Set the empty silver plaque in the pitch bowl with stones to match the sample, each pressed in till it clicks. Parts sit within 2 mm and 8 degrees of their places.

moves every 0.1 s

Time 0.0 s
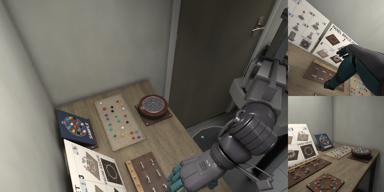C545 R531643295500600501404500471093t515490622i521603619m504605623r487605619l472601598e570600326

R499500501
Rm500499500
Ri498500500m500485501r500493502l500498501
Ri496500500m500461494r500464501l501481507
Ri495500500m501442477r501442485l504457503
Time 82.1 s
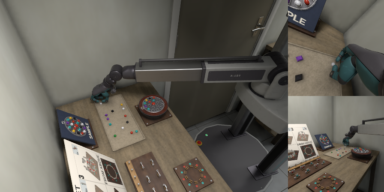C545 R436709444501600500400501497002t518533604i519562605m507536586r491531578l482532570e488657448

hold
hold
R500505498t499504500i500496499
R500510496t500505500i501495499
R500508497i501495499
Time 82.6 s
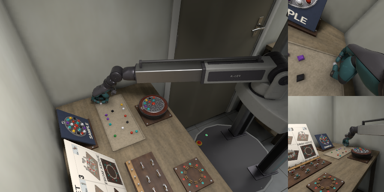C545 R436711443501600500400501497000t517535604i519561605m507536586r491531578l482532570e488659447

Ri501495499
Rt500499499i500499499
Rt500501498i500497498m500499497r500499497l501500498
Rm500498496r501499496l502499496
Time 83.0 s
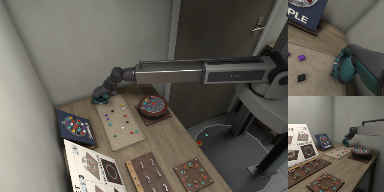C545 R436712443501600500400501497000t517536604i519557604m507536586r491531578l482532570e488659447

Rm500498496
R500500500m500498496r500499496l501499496
Rm500499496r500499496
R500499500
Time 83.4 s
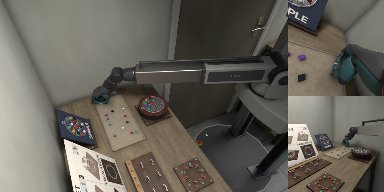C545 R436712443501600500400501497000t518536604i519558604m507534581r492530573l483531564e488659447

R500498500
R501494499t500502499m500500498r500500497
R503488499
R511481497500504500500
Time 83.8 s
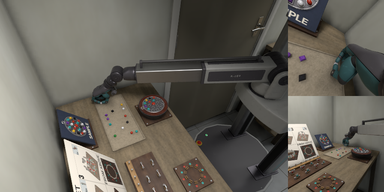C545 R437709443501600500400501497000t518536604i519558604m507534578r492529571l483531563e489657447

R521476495500508499500t500502498l501500500
R533475492500510499500r500500498
R543476490500510499500i501497499m500500499r500500497l501500500
R549480488500510498500t500503498l500500499
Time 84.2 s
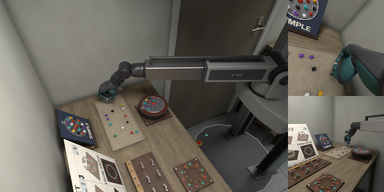C545 R450699440501600500401501511000t518537604i519558604m507534578r492529570l483531563e502648441

R552483486500509498500m500499498
R552486486500509498500i500496498r500500497
R553489486500510498500
R554492487500510498500
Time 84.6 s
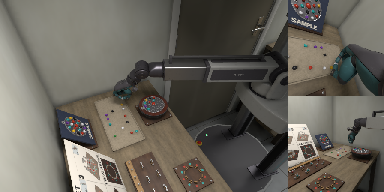C545 R472693434503600499403503525000t518537604i519558604m507533576r492529568l483531561e524642433

R554495487500510498500
R553498486500510498500
R551501487500510498500
R544505489500510498500
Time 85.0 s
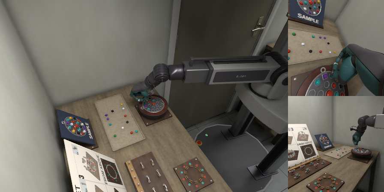C545 R495691429503600499408504539000t518537604i519558604m507533576r492529568l483531561e545641425

R535509491500509498500
R522511494500506498500
R511511497
R503507499500501499500
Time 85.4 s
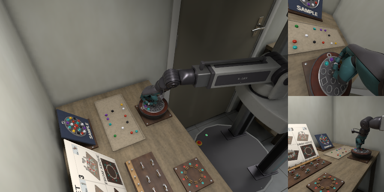C545 R506695426505600498412505547000t518537604i519558604m507533576r492529568l483531561e555644422

hold
hold
hold
R499502500
